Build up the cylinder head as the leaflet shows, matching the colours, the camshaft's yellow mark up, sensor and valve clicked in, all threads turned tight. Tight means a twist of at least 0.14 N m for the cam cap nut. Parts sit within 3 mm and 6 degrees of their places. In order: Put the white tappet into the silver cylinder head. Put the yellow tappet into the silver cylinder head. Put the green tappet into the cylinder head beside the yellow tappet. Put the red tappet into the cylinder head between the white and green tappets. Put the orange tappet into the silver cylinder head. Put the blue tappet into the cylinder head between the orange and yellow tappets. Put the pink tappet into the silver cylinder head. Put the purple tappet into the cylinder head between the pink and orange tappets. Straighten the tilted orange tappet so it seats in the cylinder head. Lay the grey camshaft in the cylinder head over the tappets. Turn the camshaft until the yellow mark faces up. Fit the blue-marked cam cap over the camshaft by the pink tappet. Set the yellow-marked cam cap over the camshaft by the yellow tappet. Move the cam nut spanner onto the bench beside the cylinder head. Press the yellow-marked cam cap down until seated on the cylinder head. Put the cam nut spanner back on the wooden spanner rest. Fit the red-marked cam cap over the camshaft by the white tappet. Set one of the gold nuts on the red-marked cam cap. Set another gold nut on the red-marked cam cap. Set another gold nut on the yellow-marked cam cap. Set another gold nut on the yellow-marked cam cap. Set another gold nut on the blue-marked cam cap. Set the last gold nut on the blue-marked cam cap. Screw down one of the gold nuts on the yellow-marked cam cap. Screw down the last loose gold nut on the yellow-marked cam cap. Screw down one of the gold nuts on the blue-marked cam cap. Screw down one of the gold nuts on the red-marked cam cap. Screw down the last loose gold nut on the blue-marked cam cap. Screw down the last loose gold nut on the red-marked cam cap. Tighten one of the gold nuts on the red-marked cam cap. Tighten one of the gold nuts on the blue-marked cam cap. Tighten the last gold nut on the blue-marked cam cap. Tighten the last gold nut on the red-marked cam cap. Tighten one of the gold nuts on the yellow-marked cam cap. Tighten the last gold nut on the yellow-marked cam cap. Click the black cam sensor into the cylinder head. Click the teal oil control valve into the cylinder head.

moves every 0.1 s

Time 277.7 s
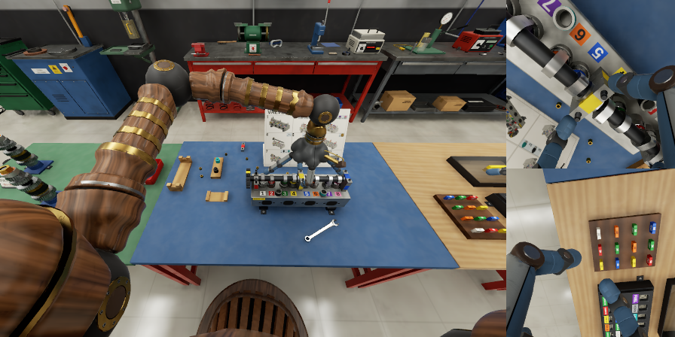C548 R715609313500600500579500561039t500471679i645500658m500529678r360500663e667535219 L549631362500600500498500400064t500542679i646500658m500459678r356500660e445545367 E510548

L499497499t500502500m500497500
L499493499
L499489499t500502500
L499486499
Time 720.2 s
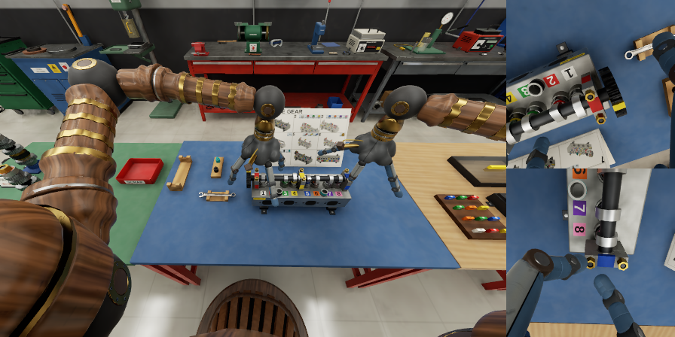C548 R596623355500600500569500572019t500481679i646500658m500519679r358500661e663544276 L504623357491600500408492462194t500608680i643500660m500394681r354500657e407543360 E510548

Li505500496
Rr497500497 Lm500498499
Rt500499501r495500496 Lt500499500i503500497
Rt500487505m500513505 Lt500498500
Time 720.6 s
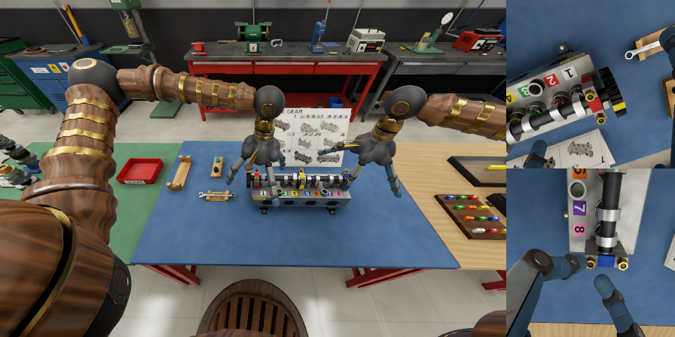C548 R596623355500600500569500572019t500481679i646500658m500519679r359500662e663544276 L504623357491600500408492462195t500611679i646500657m500390679r354500657e407543360 E510548

Rt500458509m500542509
Rt500434505m500571505
Rt500436498m500574496
Rt500451491m500553491
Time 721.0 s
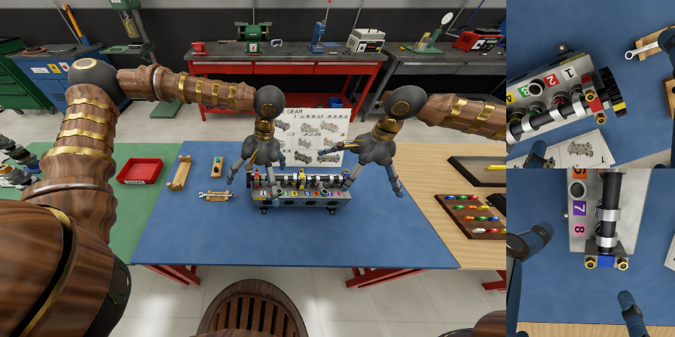C548 R596623355500600500569500572146t500417686i646500658m500583687r356500659e663544276 L504623357491600500408492462195t500610679i646500657m500390679r354500657e407543360 E510548

Rt500473492
Rt500487496
hold
hold
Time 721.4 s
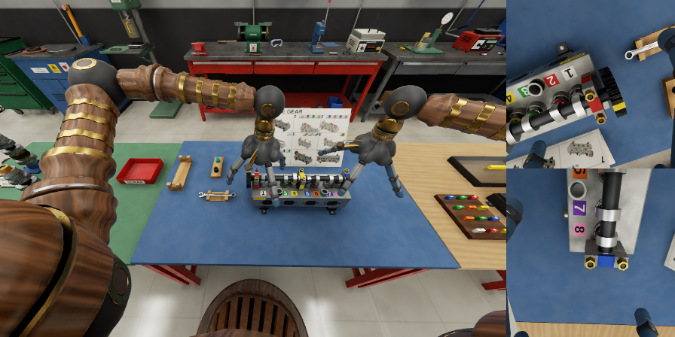C548 R596623355500600500569500572195t500390679i646500658m500609679r356500659e663544276 L504623357491600500408492462195t500610679i646500657m500390679r354500657e407543360 E510548

hold
R499492499t500509500m500497500e498496502 L499496500t500496500m500504500
R499485499500499500500t500513500m500491500e498491500 L499493500t500491500m500509500
R498481499500496500500t500511500m500488500 L498491499t500488500m500512500
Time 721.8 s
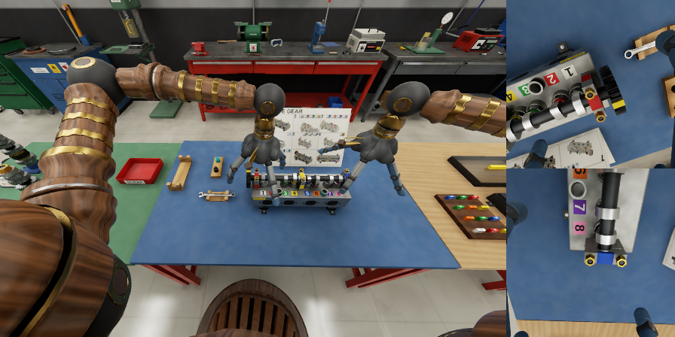C548 R596620355500600500569500573188t500398679i646500658m500605679r356500659e662542275 L504621357491600500408492462190t500605679i646500657m500395679r354500657e406542360 E510548

R498482498500491500500t500508500m500489500 L498491498t500490500m500511500
R499487499500483500500t500505500m500489500 L499492499t500493500m500511500
R499493499500476500500t500505500m500489500 L499493500500499500500t500495500m500511500
R498498499500470500500t500505500m500489500e500507504 L499493500500497499500t500495500m500511500
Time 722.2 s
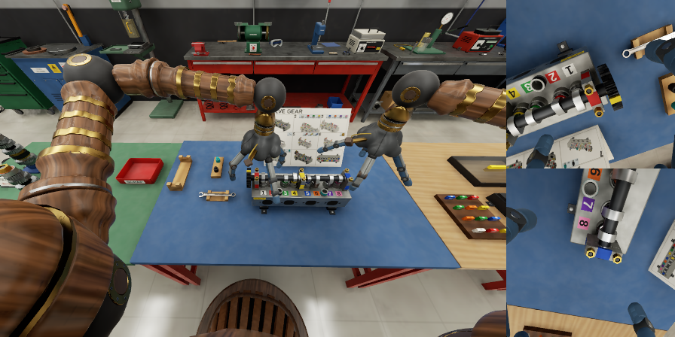C548 R596614355500600500549500587164t500407679i646500658m500590679r356500659e663542275 L504618357491600500408492462164t500593679i646500657m500409679r354500657e406540359 E510548

R498499499500467500500t500506500m500489500 L499492499501495499500t500494500m500511500
R498499499500465500500t500507500m500489500 L498492499501494499500t500493500m500512500
R499500498500464499500t500508500m500489500e500510505 L498493499500494500500t500492500m500512500
R499501499500464499500t500508500m500489500 L498495499500492499500t500492500m500512500
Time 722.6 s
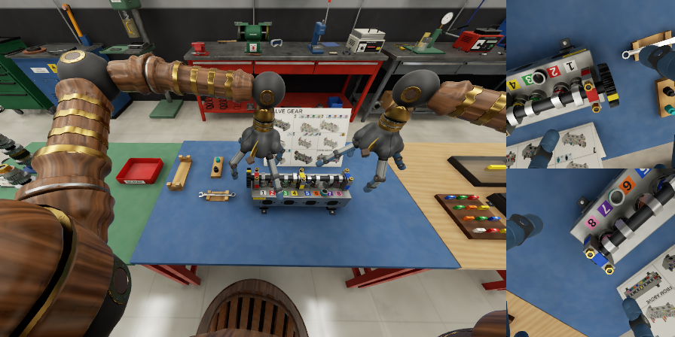C548 R596615355500600500498500600142t500416679i646500658m500577679r356500659e663546275 L504615357492600500412493454142t500585679i646500657m500423679r354500657e405538358 E510548

R499500499500465500500t500508500m500488500e500509505 L499498499501490499500t500492500m500512500e498495498
R498500499500465500500t500508500m500488500 L498500499501487499500t500492500m500512500
R499500499500465500500t500508500m500488500 L498500499501486498500t500492500m500512500
R499500499500464500500t500508500m500488500e500510504 L499501499501485498500t500492500m500512500
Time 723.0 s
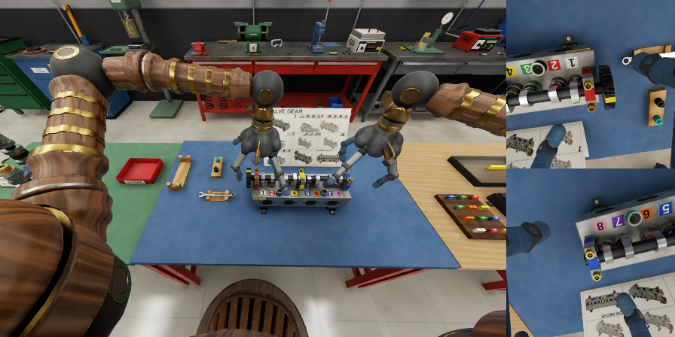C548 R596615355500600500446500584118t500426679i646500658m500563679r356500659e664551276 L504615357494600500422496438117t500575679i646500657m500438679r354500657e404537357 E510548

R499500499500464499500t500509500m500488500 L499501499501485498500t500490500m500512500
R499500499500465499500t500511500m500487500e499507505 L498501499500486498500t500489500m500512500
R498500499500465500500t500512499m500487496 L498501499500486498500t500488500m500513496
R498500499500464500500t500513499m500487491e500508503 L498501499501485498500t500488500m500513491
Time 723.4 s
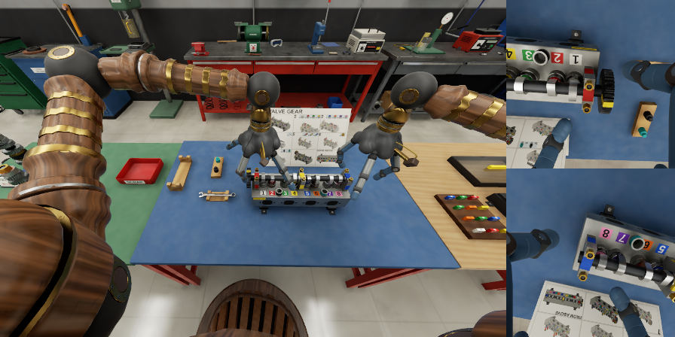C548 R596616355500600500410500544090t500439679i646500658m500548678r356500659e664554277 L504616357497600500437498422090t500562679i646500657m500452678r354500657e402536357 E510548

R499501499500464500500t500513500m500489489 L498502499501485498500t500487500m500511489
R500500499501465500500t500512500m500489488e500507503 L499503499500487498500t500487498m500511488e498498498
R499500499501465500500t500512494m500489492 L499504499500489499500t500487493m500511492
R499500498500464499500t500512488m500489495 L499506499500492499500t500488489m500510496
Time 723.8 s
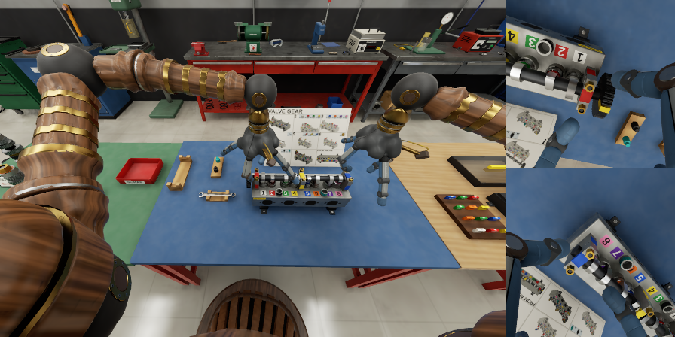C548 R596616355500600500400500490059t500455678i646500658m500533665r355500659e664557277 L504617357499600500455500411058t500545677i646500657m500468664r354500657e401535356 E510548

R499501499500464499500t500511486m500491498e499506504 L499510499500495499500t500490488m500509499
R499500500500465500500t500511490 L499511499500497499500t500488490m500506499
R499500499500466500500t500509495m500495500 L499510498500497499500t500490494m500506499
R499503498500469500500t500507498m500495500e499507503 L499510498t500493498
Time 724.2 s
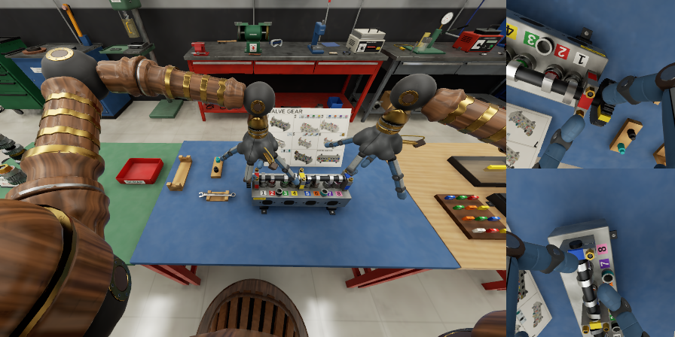C548 R596617355500600500420500440035t500469663i646500658m500524663r355500659e664561278 L504622357500600500461500408034t500530663i646500657m500477663r354500657e401537356 E510548

R499508499500474500500t500505500 L499509499500499500500t500496500m500503500
R499515499501483500500t500504500 L499508499t500496500
R499520499501491500500t500504500 L499507499t500496500
R499520499t500506500 L499507499t500499500
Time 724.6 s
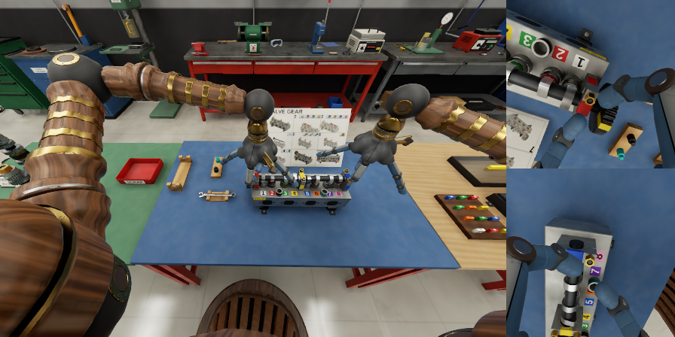C548 R596623355500600500440500420025t500475663i646500658m500520663r356500659e664566277 L504626357500600500462500408025t500524663i646500657m500479663r354500657e401540357 E510548

R499517499t500502499i499500501m500497499r499500499e498508503 L499507499t500498499i498500502m500504498r502500502
R499509499t500502500i501500500m499500500 Lt500497500i501500500m500501500r499500500
R499502499500500500500t500501500m500501500r498500498 Lt500498499i499500500m500502499r500500501
Lt500497498i497500502m500504498r503500503
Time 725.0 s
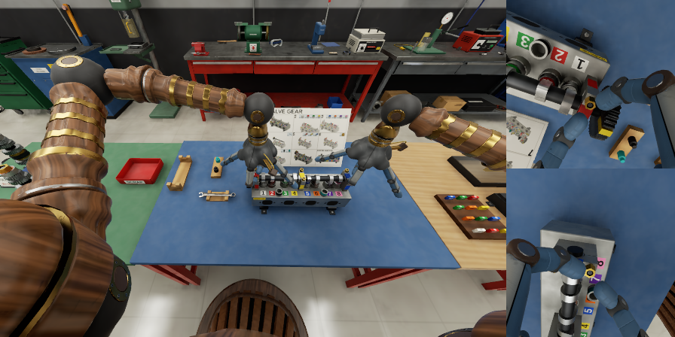C548 R596628355500600500440500420021t500479663i647500657m500520662r356500660e664568277 L504628357500600500462500408021t500522663i646500658m500481662r354500658e401541357 E510548

Lt500499500i501500499m500499501r500500499
Rr497500497 L499500500t500499501r499500499
R499500499500503500500 L499503500i505500496
R499501499500507500500 L499506500501500500500i504500496
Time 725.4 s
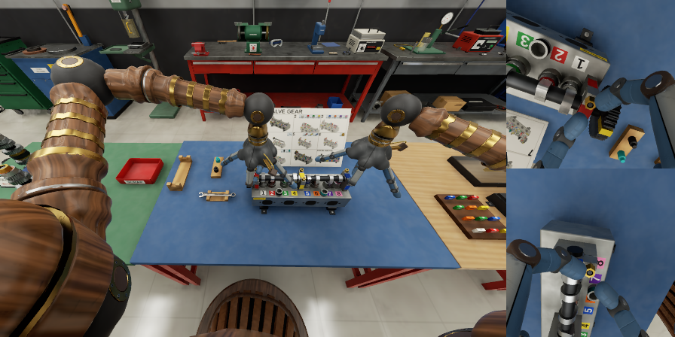C548 R596628355500600500439500421021t500479663i645500659m500521663r356500660e664568277 L504628357500600500462500408020t500520663i644500659m500481663r354500658e401541357 E510548

R499501499500512499500 L499507500i502500498m500499500
R499501500500516499500 L499507499
R499501500500517500500
R499502499500516500500 L499501499
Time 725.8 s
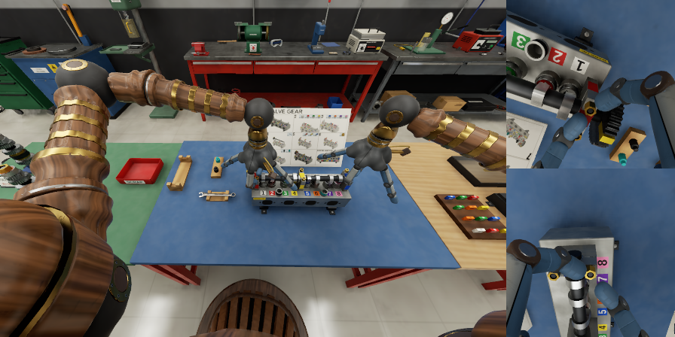C548 R596629355500600500423500436021t500479663i645500659m500521663r357500660e664568277 L504631357500600500462500408021t500520663i646500658m500480663r354500658e401543358 E510548

R499504499501511500500e498500503
R499505499501506500500 Le500499500
R499503499
hold
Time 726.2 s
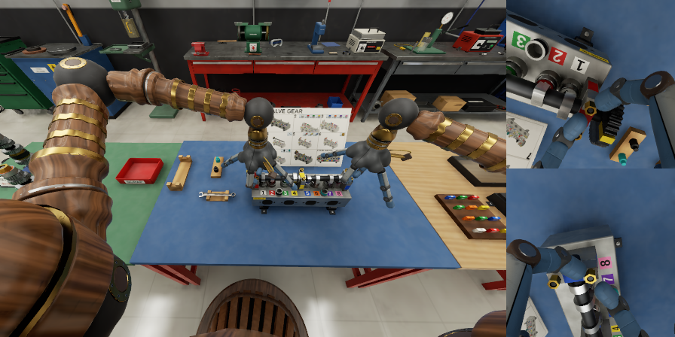C548 R596631355500600500416500445021t500479663i645500659m500521663r357500660e664568277 L504631357500600501462500408021t500520663i646500658m500480663r354500658e401542358 E510548

hold
hold
Rt500503500m500498500r497500498 L499500499t500497500m500503500
R499500499t500505500m500495500 Lt500495500m500505500
Rt500505500 Lt500495500m500505500
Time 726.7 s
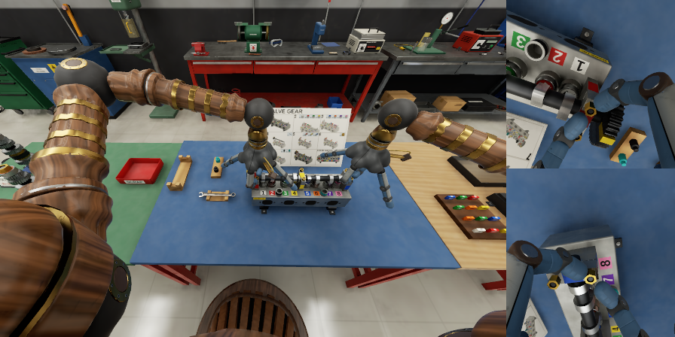C548 R596631355500600500416500445017t500482663i645500659m500519663r355500659e664568277 L504631357500600500462500408016t500518663i646500658m500482663r354500658e401542358 E510548

Rt500505500m500495500 L499500499t500495500m500505500
Rt500505500m500495500 Lt500495500m500501500
R499499499500502500500t500500499m500495500 L499500499500501500500t500493494i497500503m500512491r503500503
R499499499500511500500t500504497i501500499m500494496r501500501 L499500499500509500500t500486487i493500506m500523480r507500506
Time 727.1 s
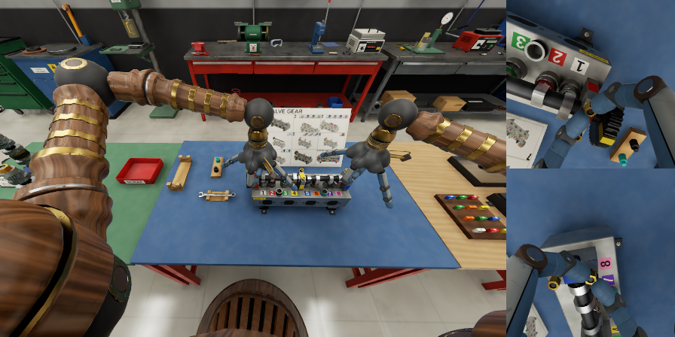C548 R596631355500600500416500446009t500486664i645500659m500514664r354500657e664569277 L504631357500600500461500408009t500514663i646500658m500485663r354500658e401542358 E510548

R499500499500520500500t500512490i498500502m500483485r506500505 L499500500500515500500t500481481i493500506m500531470r507500506
R499500500500523500500t500519484i494500505m500474474r508500506 L499499499500511500500i492500506m501529472r508500506
R499499499500524500500t500520482i491500507m499472471r508500506 Lt500480483i492500506m501530472r508500506
R499499499500524500500t500521482i491500507m499470471r508500506 Li492500506r508500506
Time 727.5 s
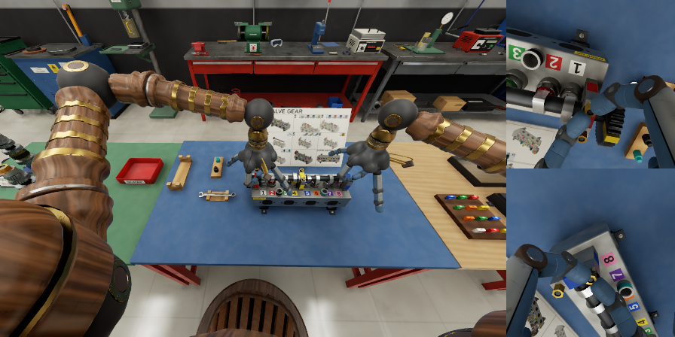C548 R596631355500600500403500476007t500487662i637500665m501513662r361500663e664569277 L504631357500600500448500415008t500513662i636500666m499485662r364500666e401543358 E510548

R499499499500524500500i494500505r508500506e497497505 Li492500505r508500505
R499499499500522500500i497500502r508500505 L499500499t500481482i492500505r508500505
R499499499500519500500r508500505 Li492500505m501531471r508500505
R499500499500517500500i498500501m497470470r508500505 Li492500505r508500505
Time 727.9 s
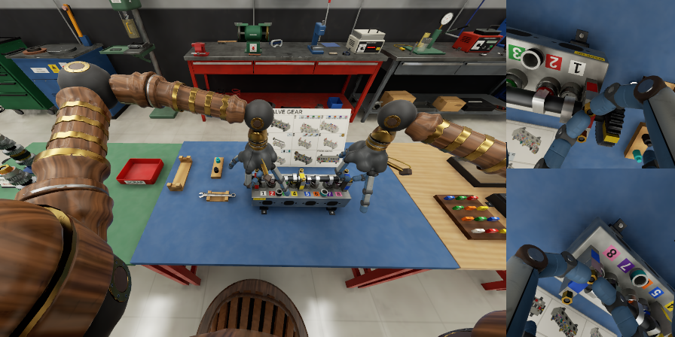C548 R596632356500600500400500509007t500487663i630500670m503514663r371500670e664570277 L504632357500600500448500415008t500513662i627500672m500485663r374500672e401544358 E510548

R498500498500516500500i497500502r508500505
R498500498500515500500i497500502r509500504
R498500498500514500500i496500502r508500504e498498504
R498500498500512500500i499500501m494469469r506500503
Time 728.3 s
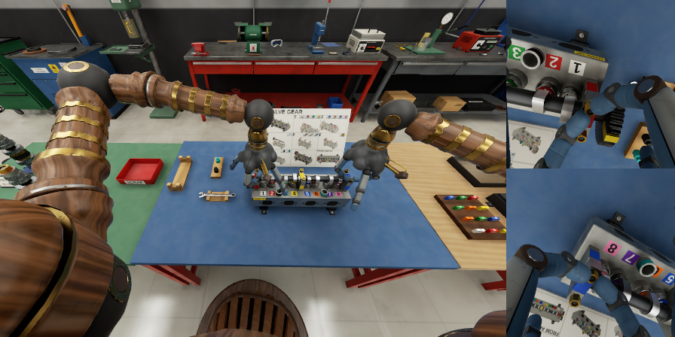C548 R596631356500600501405500531008t500487663i626500673m505514663r381500675e664569277 L504631357500600500448500415008t500513662i621500675m500486663r379500676e401543358 E510548

R498500498500510500500i499500501
R498500498500509500500
R498500498500507500500i502500498m492469469
R498500498500504500500
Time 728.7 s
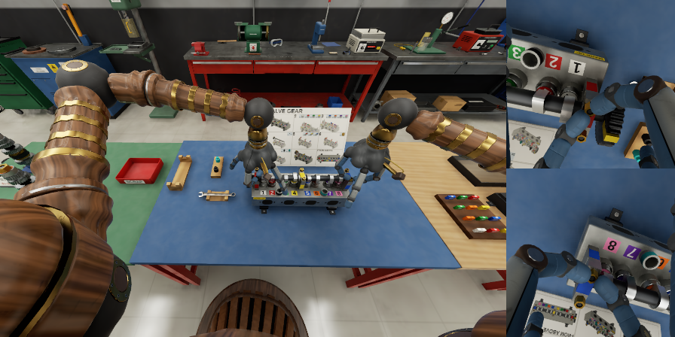C548 R596631356501600501410500544008t500487663i626500673m506514663r384500677e664568277 L504631357500600500448500414008t500513662i621500676m501486663r379500676e401543358 E510548

hold
hold
Rt501516486i505500497m496475478 Lt500485487m499524479
R498499498t500506496i502500499m497491494 L499499499t500495496m500509494
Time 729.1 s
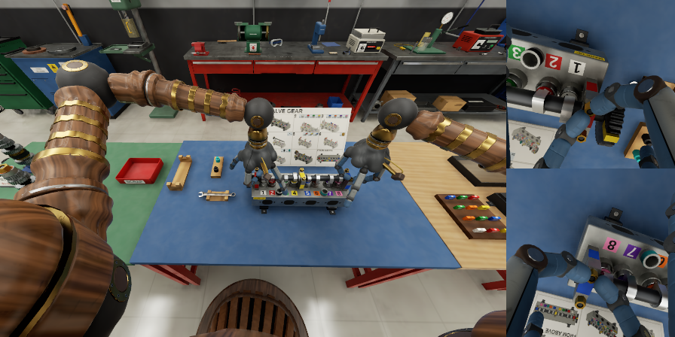C548 R596631356500600501411500545008t500487663i624500674m506514663r384500677e664568277 L504631357500600500448500415008t500513662i621500676m501486663r379500676e401543358 E510548

R498498498t500499500i501500500m500501500 Lt500501500m500500501
R498496498t500498500 L499499499500499500500t500502500m500499500
R498491498500499500500t500497500m500502500 L499499499500497500500t500502500m500498500
R499487499500497500500t500497500i499500501m500503500 L499499499500495500500t500502499m500498499
